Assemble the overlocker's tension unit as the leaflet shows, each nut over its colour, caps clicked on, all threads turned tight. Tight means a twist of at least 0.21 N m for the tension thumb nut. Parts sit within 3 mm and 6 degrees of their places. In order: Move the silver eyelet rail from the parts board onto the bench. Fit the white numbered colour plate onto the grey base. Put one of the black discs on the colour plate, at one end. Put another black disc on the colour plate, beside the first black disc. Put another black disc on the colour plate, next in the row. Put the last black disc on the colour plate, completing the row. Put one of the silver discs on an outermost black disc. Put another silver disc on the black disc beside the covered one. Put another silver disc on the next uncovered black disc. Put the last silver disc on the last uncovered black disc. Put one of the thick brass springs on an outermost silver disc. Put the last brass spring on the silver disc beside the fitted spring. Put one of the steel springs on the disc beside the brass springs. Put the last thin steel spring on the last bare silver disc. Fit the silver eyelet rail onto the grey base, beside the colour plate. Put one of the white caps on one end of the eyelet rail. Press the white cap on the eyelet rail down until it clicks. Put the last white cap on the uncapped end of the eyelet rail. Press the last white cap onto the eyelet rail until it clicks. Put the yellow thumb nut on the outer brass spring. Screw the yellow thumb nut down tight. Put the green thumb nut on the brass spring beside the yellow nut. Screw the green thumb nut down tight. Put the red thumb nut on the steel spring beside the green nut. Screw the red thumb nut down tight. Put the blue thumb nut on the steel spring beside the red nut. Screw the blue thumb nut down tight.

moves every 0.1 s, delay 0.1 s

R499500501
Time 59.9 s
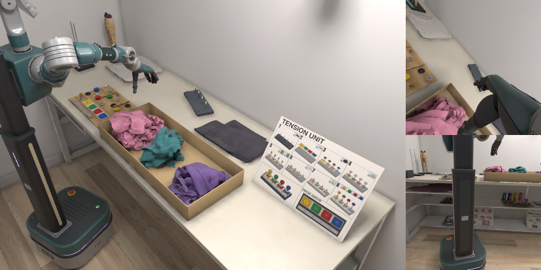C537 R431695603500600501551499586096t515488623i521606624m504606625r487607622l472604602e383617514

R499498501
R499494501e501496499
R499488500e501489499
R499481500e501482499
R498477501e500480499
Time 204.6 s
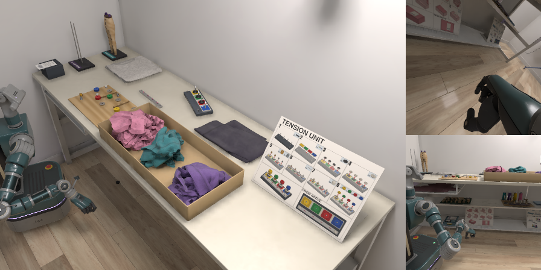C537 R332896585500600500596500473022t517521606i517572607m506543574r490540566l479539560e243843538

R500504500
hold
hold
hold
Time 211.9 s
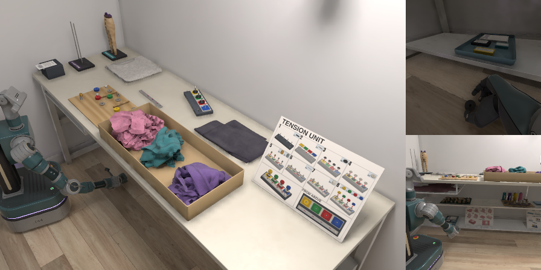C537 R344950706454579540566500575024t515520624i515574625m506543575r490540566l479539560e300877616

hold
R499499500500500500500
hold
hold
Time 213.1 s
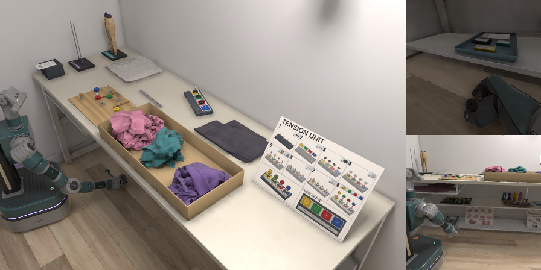C537 R344953707454579541566500575024t515520624i515574625m506543575r490540566l479539560e299877619

R499505500
R500505500
R500505500
R499499500t499500500
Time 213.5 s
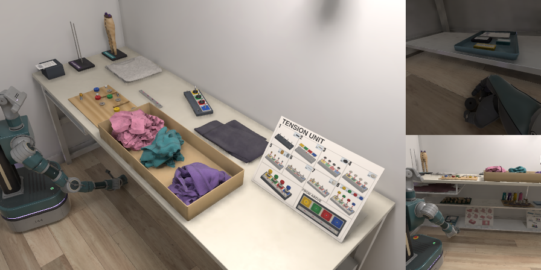C537 R344954707454579541566500575025t516519624i516573625m506543575r490540566l479539560e299877621

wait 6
R500499500
hold
hold
Ri500499500
R500500500t500505500i500496500m500500499l500500499
Rt500502500i500499500l499500500
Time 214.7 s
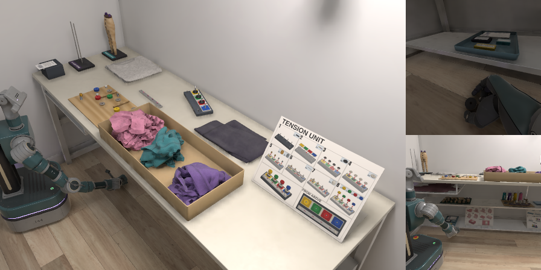C537 R344954707454579541566500575024t515519624i515574625m506543575r490540566l479539560e299877620

Rt500502500i500499500l500499500
Rt500506499i500495499m500500499r500500499l500500499
Rt501510498i501490498m500500497r500500497l501500497
Rm500500497
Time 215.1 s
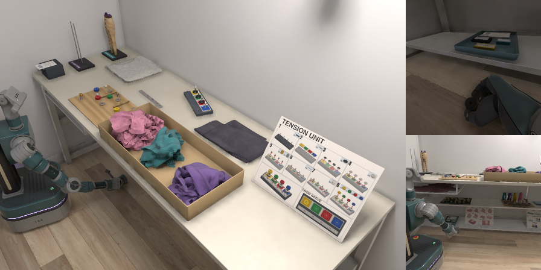C537 R344954707454579541566500575016t515525624i516568624m506543573r490540564l479539558e299877620

Rt500506499m500500497r500500497l501501497
Rm500500497r500500497
Rm500500497l501501498
Rt500506499i500494499m500500497r500500497l500500498
Rm500500497l500500498
Rt500504500i500496500m500500497r500501498l500500498
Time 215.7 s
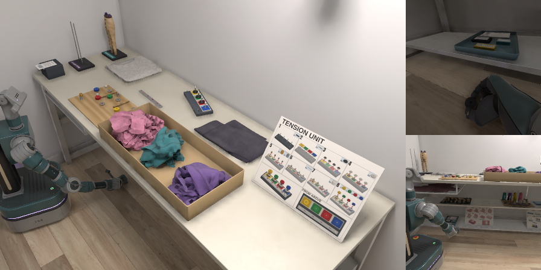C537 R344954707454579541566500575014t516526624i516567624m507543567r490540560l479540554e299877620

Rt500505499m500501498l500501499
Ri501495499m500501500r500502500
Rt500503499i500497499r500501500
Rt500499500i500500499m500499501r500499500l500499500
Ri500501500
Rt500498500i500502500r500499500
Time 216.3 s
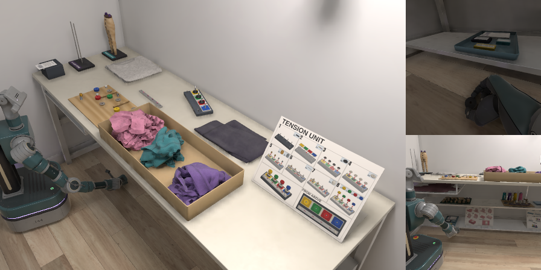C537 R344954707454579541566500575016t516525624i515568624m507544566r490541558l478540553e299877620

hold
hold
R500500500501500499500t500499500
R499500500504500497500
R499501500505500496500t500504501i500498501m500500508r500500508l501499507
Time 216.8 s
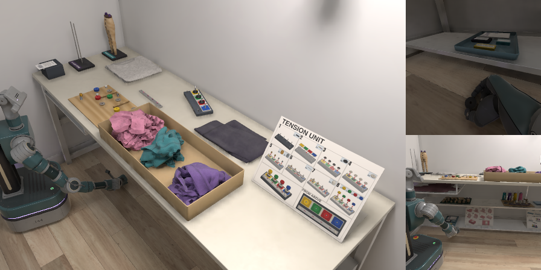C537 R344954707455579542566497575018t516524624i515570625m507543566r490540558l478540553e298877620

R499501500t499503501
Rt499504500i500497500
Rt498502500i500499500
Rt499507499i501495499m500501500r500500499l500501499
R498502501500500499500t499511497i501491498m500500497r500500497l500500497
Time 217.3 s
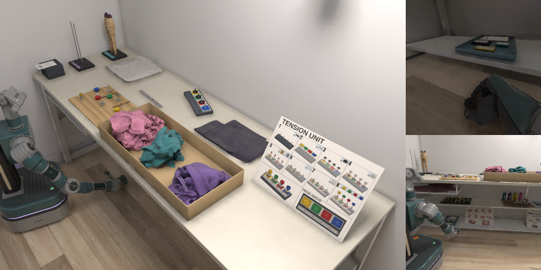C537 R344954707456578544566494575017t517524625i515568625m507543574r490540566l479539560e297878620

Rl501500497
Rt499509498i500495499m500500497r500500497l501500497
Rm500500497r500500497
Rm500500497r500500497l500500498
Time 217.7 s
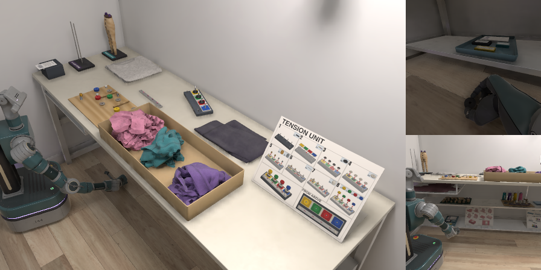C537 R344954707457578544566494575014t517526624i516565625m507543570r490540562l479539556e297878620

Rm500500497r500500497l500501498
R499501499
R499500499m500501498r499501499l500501499
R499499500
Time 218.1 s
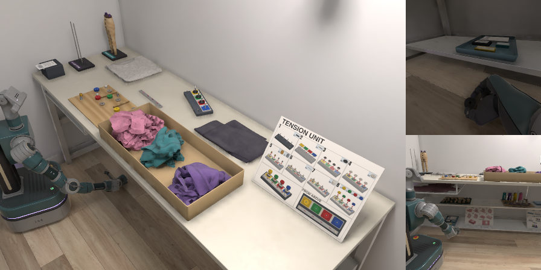C537 R344954707457578544566494575014t517526624i515566625m507544567r490540559l479540554e297878619

R500498500
R500497500i501494499r500501499
R500497499t499506499m500500499l500501499
Ri500495499
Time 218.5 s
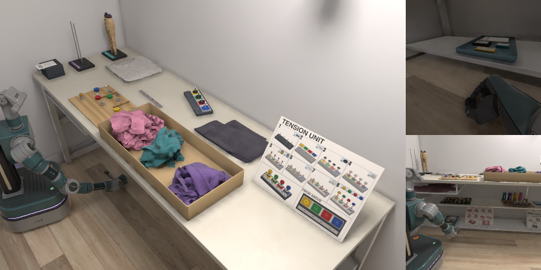C537 R344953707457579544566494575010t516529624i516564625m507544566r490541559l479541553e297878618

Rt500502500i500497499r500501499
Rm500500501r500500501l500499501
Rm500500502
Rt500504499i500496499
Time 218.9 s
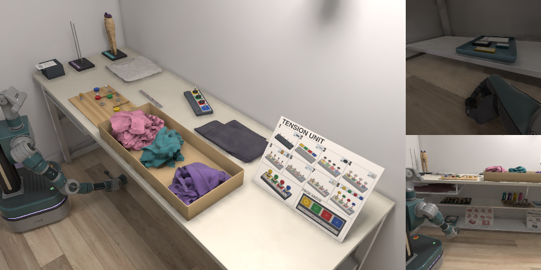C537 R344953707457579544566494575011t516529624i515564625m507544566r490541559l478540553e297878618

hold
Rt500503500i500497500
Rt500501500i500499500
Rt500499500i501500500
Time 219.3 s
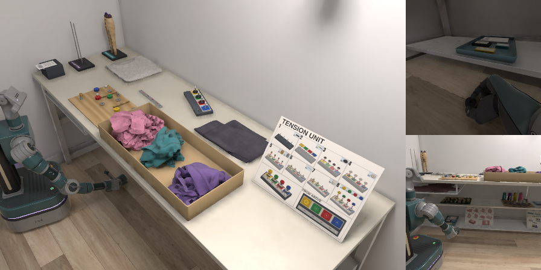C537 R344953707457579544566494575011t516529624i515565625m507544567r490541560l478540554e297878618

Rt500498500i500501500
Rt500497500i500502500
Rt500496500i500504500
Rt500492500i500508500m500500502r500500502l500500502
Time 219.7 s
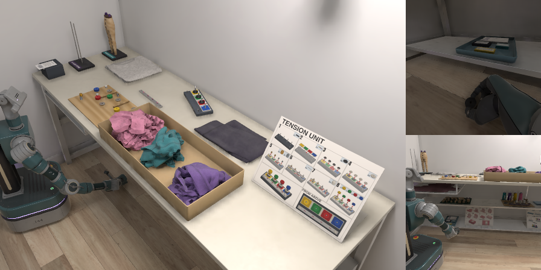C537 R344953707457579544566494575015t516526624i515567625m507544567r490541560l478540554e297878618

Rr500501503l500500503
Rm499500505r500500504l500500503
Ri500502500m499499505r500500502
Rr500500502l500500502
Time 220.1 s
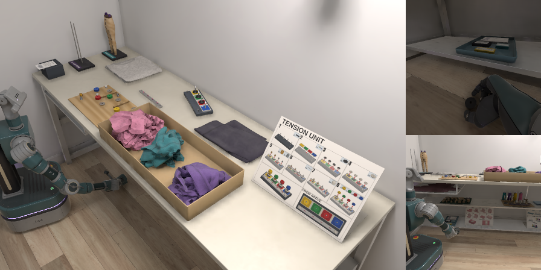C537 R344953707457579544566494575024t515520624i515574625m506544572r490541563l478540557e297878618

Rm500500502r500500502
Rm500500501
Rr500499501
Rm500500501r500499501l501499501
hold
R500501502497500502500
R501502503495500504500
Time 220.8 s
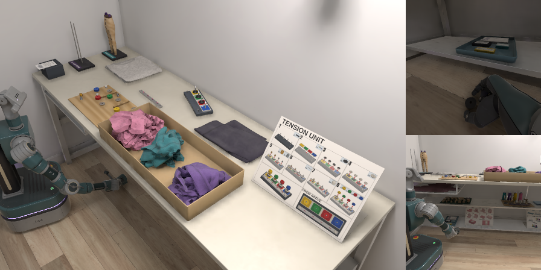C537 R344953707457579544566494575025t515519624i515574625m506543574r490540566l479539559e297878618

R501501503496500504500
R501502500
R500502500
hold
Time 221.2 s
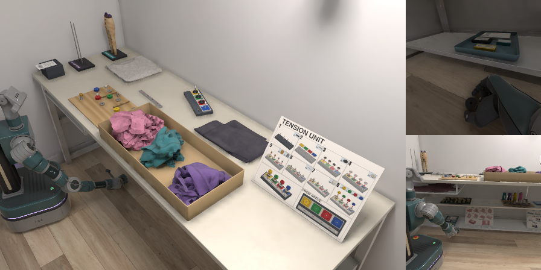C537 R344954707453579540566500575025t515519624i515574625m506543574r490540566l479539559e299877621

R500501500
hold
R500502500t499500500i499500500
R499503500
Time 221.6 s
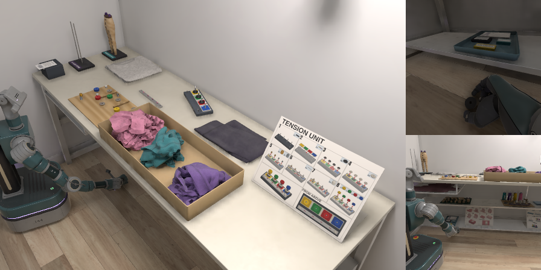C537 R344954707453578541566500575025t516519624i516574625m506543574r490540566l479539559e299877622

R500499500i499501500
R499499499
Ri499501500
R499500500
